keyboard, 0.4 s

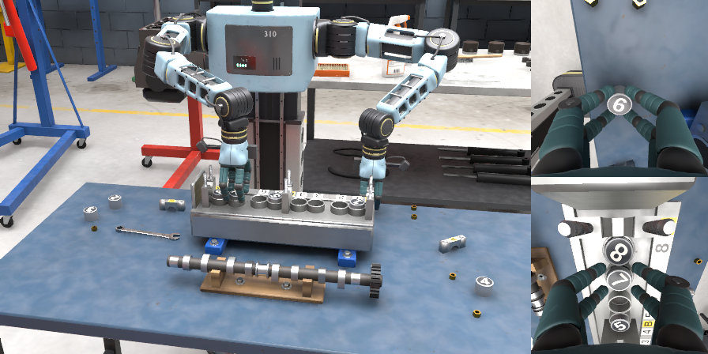R -76 595 1231, 0 100 0, 19 0 98, 33, tips 18 -25 131, 19 24 131, -19 25 131, -19 -24 131. L 272 687 1354, -1 100 1, -18 0 -98, 12, tips 19 14 130, 19 -14 130, -19 -13 130, -19 13 130. Base. Camera 1516, 0 41 91, 100 1 0

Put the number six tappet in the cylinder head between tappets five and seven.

R> r23 s1 x1 L> a1 r11 w1 x12 thumb 0 -1 0 index 0 3 -1 middle 0 2 -1 ring 0 -3 -1
